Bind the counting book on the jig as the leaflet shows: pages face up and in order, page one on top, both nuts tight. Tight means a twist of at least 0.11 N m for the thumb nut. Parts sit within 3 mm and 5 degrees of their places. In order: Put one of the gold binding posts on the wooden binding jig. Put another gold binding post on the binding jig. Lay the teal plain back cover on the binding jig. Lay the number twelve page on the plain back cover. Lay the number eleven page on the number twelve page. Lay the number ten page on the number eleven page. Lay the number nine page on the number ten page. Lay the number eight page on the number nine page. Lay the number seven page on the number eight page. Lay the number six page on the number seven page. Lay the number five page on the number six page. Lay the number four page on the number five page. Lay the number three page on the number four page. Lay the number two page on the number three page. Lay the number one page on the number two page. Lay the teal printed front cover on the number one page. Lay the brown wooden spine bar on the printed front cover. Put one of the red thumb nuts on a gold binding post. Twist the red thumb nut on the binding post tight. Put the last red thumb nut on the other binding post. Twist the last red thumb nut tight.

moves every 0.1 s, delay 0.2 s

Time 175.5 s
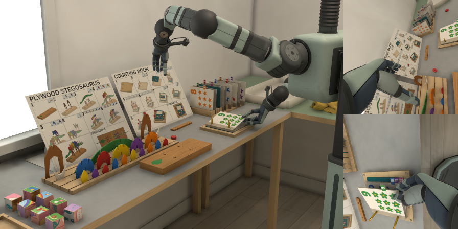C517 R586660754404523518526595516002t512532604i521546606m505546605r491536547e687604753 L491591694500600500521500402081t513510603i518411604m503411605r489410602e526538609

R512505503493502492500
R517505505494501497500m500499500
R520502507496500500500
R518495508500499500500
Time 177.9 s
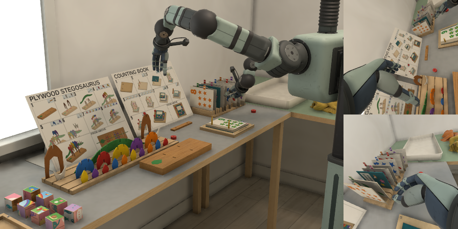C517 R568641792430553548565519573007t512530604i521549605m505549605r492534555e642584752 L491591694500600500521500402081t513510603i518411604m503411605r489410602e526537609

R492498505508499496500
R497498502504500498500
R500499500
hold
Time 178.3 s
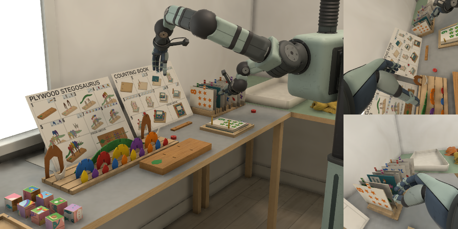C517 R562639796434551555564500577007t512530604i521549605m505549605r492534555e634583747 L491591694500600500521500402081t513510603i518411604m503411605r489410602e526537609

hold
R498501502
R494502506500499501500
R493502506
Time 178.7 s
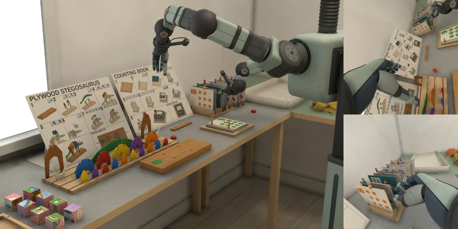C517 R561639797434551556564499577007t512530604i521549605m505549605r492534555e633583747 L491591694500600500521500402081t513510603i518411604m503411605r489410602e526537609

R494501505
R493500506
R491499507
R491499506
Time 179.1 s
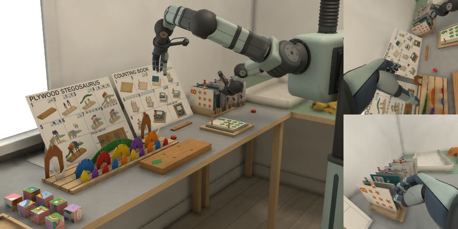C517 R558640799434550555564499577007t512530604i521549605m505549605r492534555e631584744 L491591694500600500521500402081t513510603i518411604m503411605r489410602e526537609

R493499504
R496499503
R497499503
hold
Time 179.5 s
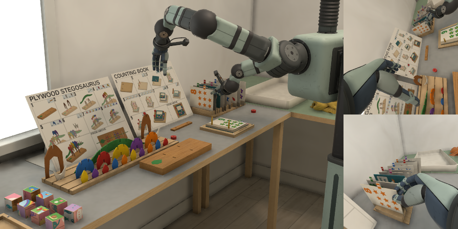C517 R554640802433550555563499577007t512530604i521549605m505549605r492534555e626585740 L491591694500600500521500402081t513510603i518411604m503411605r489410602e526537609

R501499501m501502501
Rm501503501
hold
Rm501504502
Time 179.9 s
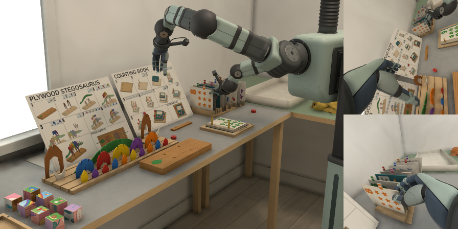C517 R552640803434550555563499577006t512530604i521549605m505547604r492534555e625585739 L491591694500600500521500402081t513510603i518411604m503411605r489410602e526537609

hold
hold
Rm500503501
Rm500503501
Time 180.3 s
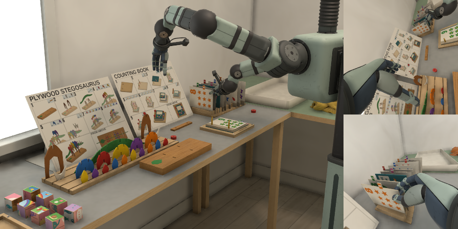C517 R552640803433550555563499577006t512530604i521549605m506548605r492534555e625585739 L491591694500600500521500402081t513510603i518411604m503411605r489410602e526537609

R501498501m500503501
R499498502m500503501
R499498502
R501499501
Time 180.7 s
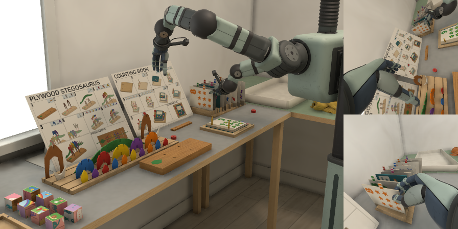C517 R552640803433550555563499577007t512530604i521549605m505549606r492534555e625585739 L491591694500600500521500402081t513510603i518411604m503411605r489410602e526537609

hold
hold
Rm500502500
hold
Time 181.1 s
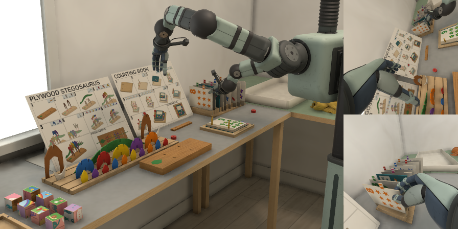C517 R551640804433550555564499577007t512530604i521549605m505550606r492534555e624586738 L491591694500600500521500402081t513510603i518411604m503411605r489410602e526537609

Rm500501500
Rt500503500i499497500m500495500
Rt500504500i499496500
Rt500504500i500496500m500494499
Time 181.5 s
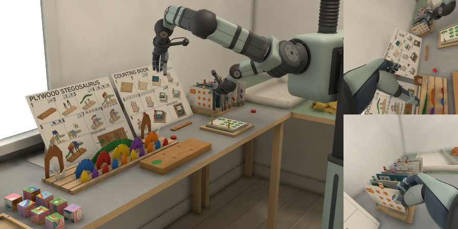C517 R551640804433550555563499577007t512530604i521550605m505550605r492534555e624586738 L491591694500600500521500402081t513510603i518411604m503411605r489410602e526537609

Rt500504500i500496500m500500499
Ri499500500m500499499
R502499499t501506498i499497499m499495498
Rt501511495i498494497m499491496r500500498
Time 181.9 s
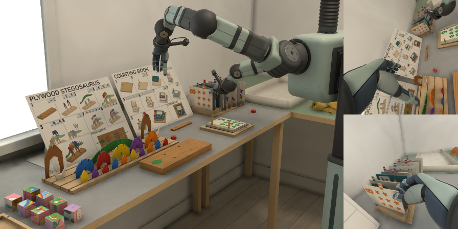C517 R551640804433550555563499577000t513534605i520546606m506547605r492534555e624586738 L491591695500600500521500402081t513510603i518411604m503411605r489410602e526537609

Rt502515493i498491496m499490495
R502496500i499493497r500500497
R502491500i499493497m500491496
R502484500r500500498
R503479499r500500498
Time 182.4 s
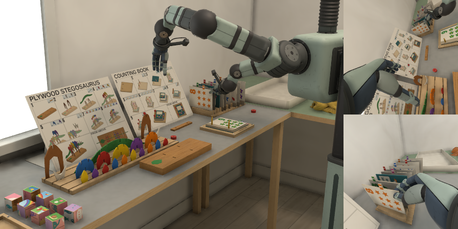C517 R551640804433550555563499577000t513535604i519545605m505545605r492534553e624585738 L491591694500600500521500402081t513510603i518411604m503411605r489410602e526537609

R503476499
R502474500m498492496r500500498
R502479500
R501485499r500501498
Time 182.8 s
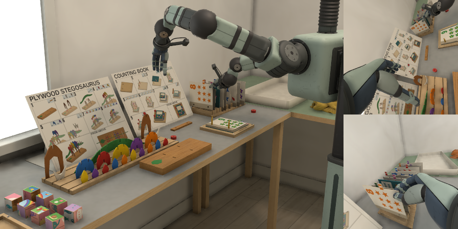C517 R552631804433550555563499577000t513535604i520545605m506545605r492534551e626580741 L491591694500600500521500402081t513510603i518411604m503411605r489410602e526537609

R501491499
hold
hold
Rt501515494r500501499
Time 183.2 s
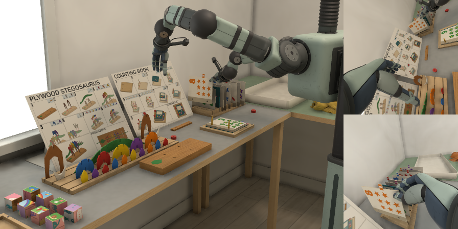C517 R551625804433550555563499577000t513535604i520545605m505545605r492534549e627576743 L491591694500600500521500402081t513510603i518411604m503411605r489410602e526537609

hold
R503499500
hold
hold
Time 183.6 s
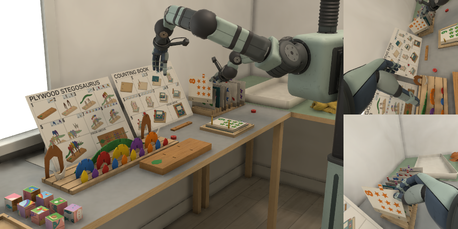C517 R551625804433550555564499577000t513535604i520545605m505545605r492536547e627576743 L491591694500600500521500402081t513510603i518411604m503411605r489410602e526537609

hold
R504491498498499502500
R506484495496499504500
R509488491492498508500
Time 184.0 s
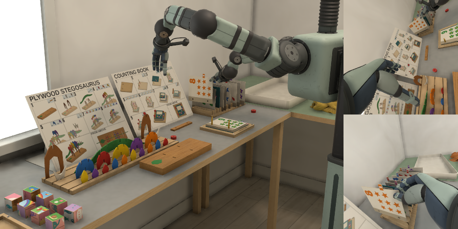C517 R552624804433550555563500577000t513535604i520545605m505545605r492536547e627576743 L491591694500600500521500402081t513510603i518411604m503411605r489410602e526537609

R511497488489497511500
R513501486488498512500
R514504483488498512500
R515505481487497512500
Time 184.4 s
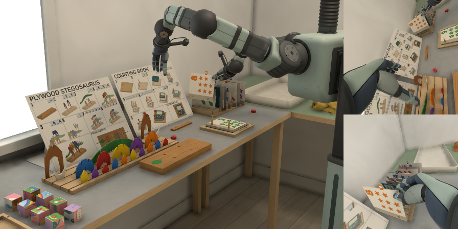C517 R555621800425548546560518578000t513535604i520545605m505545605r492536547e635572750 L491591694500600500521500402081t513510603i518411604m503411605r489410602e526537609

R516506481487497512500
R517507479487498513500t500515494m500493497
R518508478487498513500
R518509478487498512500
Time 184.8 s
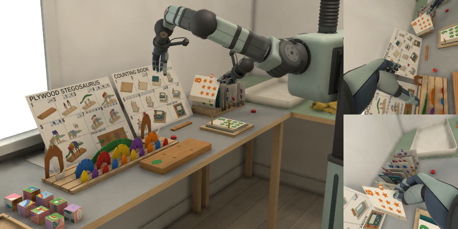C517 R560623792417542536552540575000t513535604i520545605m505545605r492536547e648574757 L491591694500600500521500402081t513510603i518411604m503411605r489410602e526537609

R518511478487498511500
R518512477487498511500
R518512477487498512500
R519514477486498512500e533516500
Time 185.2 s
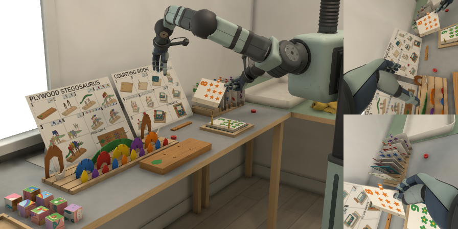C517 R568628781408530526539565565000t512535604i520545605m506545605r492536547e662578761 L491591694500600500521500402081t513510603i518411604m503411605r489410602e526537609

R519514477486499511500
R519515477486499511500
R518516478486499511500
R518516479486499511500
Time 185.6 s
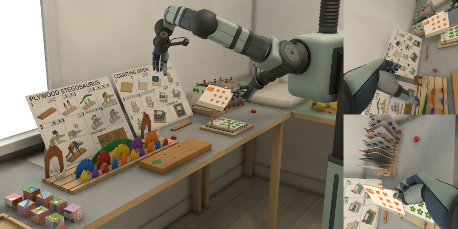C517 R575634770403518519525583550000t512535604i520545605m506545606r492536547e676584761 L491591694500600500521500402081t513510603i518411604m503411605r489410602e526538609

R517516479485499510500
R516516481485500510500
R515517483486500509500
R513514486489500507500
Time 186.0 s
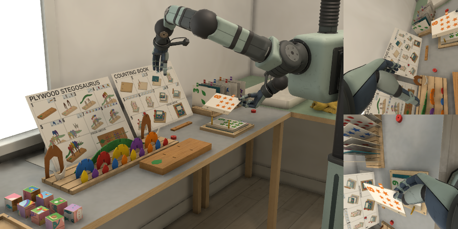C517 R581641762401508515513594533000t512535604i520545605m506545606r492536547e688590759 L491591694500600500521500402081t513510603i518411604m503411605r489410602e526537609

R509509490492500506500
hold
R502501498
hold
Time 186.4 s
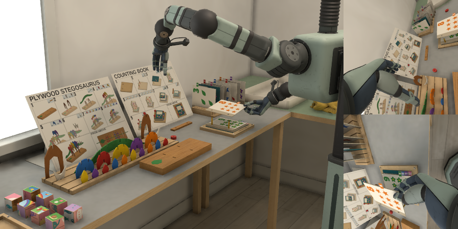C517 R586647755401499515501599516000t512535604i520545605m506545606r492536547e695594756 L491591695500600500521500402081t513510603i518411604m503411605r489410602e526537609

hold
hold
hold
R500499500
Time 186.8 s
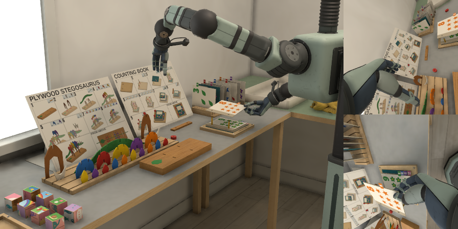C517 R586647755401499515501599516000t512535604i520545605m506545606r492536547e695594756 L491591695500600500521500402081t513510603i518411604m503411605r489410602e526537609

hold
hold
hold
R500505499498497500500
R500510499496495501500
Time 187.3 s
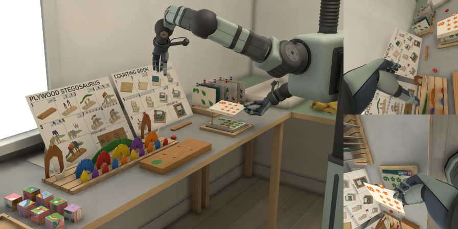C517 R586647756401499515501599516000t512535604i520545605m506545606r492536547e695594756 L491591695500600500521500402081t513510603i518411604m503411605r489410602e526537609

R501511499497496501500
R501510500
R501508499
R501506499e499507497
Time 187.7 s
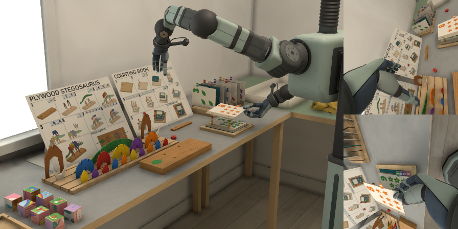C517 R586650755401498510500599512000t512535604i520545605m506545606r492536547e695595756 L491591694500600500521500402081t513510603i518411604m503411605r489410602e526537609

R501506499
R501506500
R501507500501500499500t501515493i499494498m499492496
R501507499502500499500
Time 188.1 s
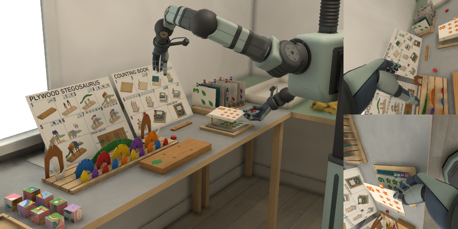C517 R586654755400498510500599512000t512535604i520545605m506545606r492536547e694597755 L491591694500600500521500402081t513510603i518411604m503411605r489410602e526537609

R501504499
R501501500
hold
hold
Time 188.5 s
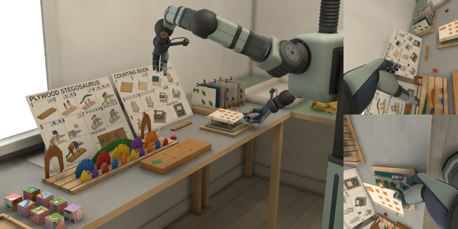C517 R586656755400499510501599514000t512535604i520545605m505545605r492536547e693598754 L491591695500600500521500402081t513510603i518411604m503411605r489410602e526537609

hold
R501504499500501496500t501512495i499495498m499494497
R501507498501501492500t500504499i500498500m500498499
R500504498505501489500t500499500i500501500m500501500
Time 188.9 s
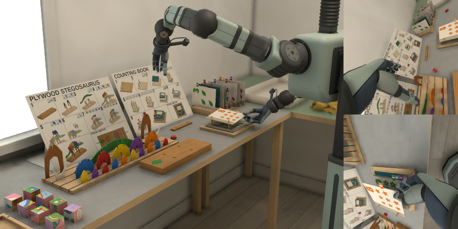C517 R586657755400499510501599514000t512535604i520545605m505545605r492536547e693598754 L491591695500600500521500402081t513510603i518411604m503411605r489410602e526537609

R499500497509501487500
R499499497505502485500t500499500m500501500
R500500498499503484500i500500499m500502500
R500500500497503484500t499499499i500501499m500502500
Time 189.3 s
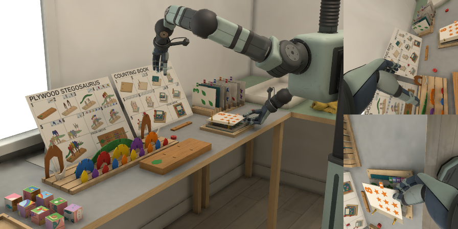C517 R586659755402514512517596520001t513533604i520547605m505546605r492536547e688597756 L491591695500600500521500402081t513510603i518411604m503411605r489410602e526537609

R501501501496504485500m500502500
R505502502494504488500
R510504504492503490500i499500500
R516504505493501494500
